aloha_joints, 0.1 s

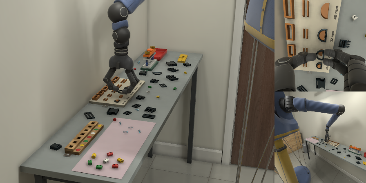R joints 78 64 -115 104 -56 -15 -35, 600 -493 38, 1 -2 -100, -95 31 -2, 19, tips 0 -22 159, 15 20 160, -15 19 160. Torso joints 879. Base. Camera 648 1337 722, -6 -93 -35, -100 6 1
[1.353, 1.121, -2.001, 1.811, -0.978, -0.259, -0.611, 0.12, 0.000, -0.022, 0.159, 0.015, 0.020, 0.160, -0.015, 0.019, 0.160, 0.879, 0.000, 0.000, 0.000]

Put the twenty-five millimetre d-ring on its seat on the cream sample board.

[1.345, 1.117, -2.001, 1.805, -0.970, -0.262, -0.614, 0.03, 0.000, -0.016, 0.156, 0.015, 0.014, 0.157, -0.015, 0.014, 0.158, 0.879, 0.000, 0.000, 0.000]
